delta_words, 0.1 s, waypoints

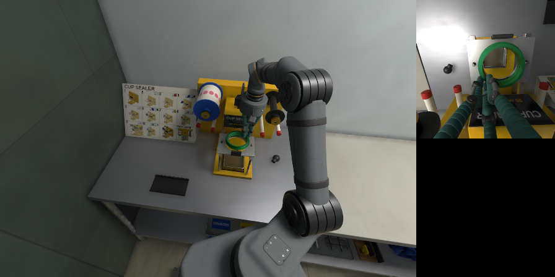R 174 600 584, 0 100 0, -85 0 -53, 9. Base. Head -15 47. Camera 802, 0 73 68, 100 0 0

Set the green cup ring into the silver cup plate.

R left 4 near 2 tipaway 2 tipright 3 close 9 B500500500 E497500
